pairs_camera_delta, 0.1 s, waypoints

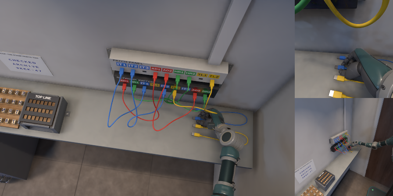R 236 91 1271, -57 12 81, 33 -87 36, 4, tips 16 32 125, 16 58 126, 7 44 74, -10 40 66, -22 39 59. Base. Camera 2076, 0 -38 -93

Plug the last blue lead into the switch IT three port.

position x=+23 y=+61 z=-94 rotation rx=+0.0 ry=-0.1 rz=+0.6 grip=-4 thumb thumb_x=+1 thumb_y=+16 thumb_z=-5 index index_x=+2 index_y=-14 index_z=-6 middle middle_x=+0 middle_y=+0 middle_z=-5 ring ring_x=+0 ring_y=+0 ring_z=-5 little little_x=+1 little_y=+1 little_z=-4 | base forward=+0 left=+1 turn_left=+0.0
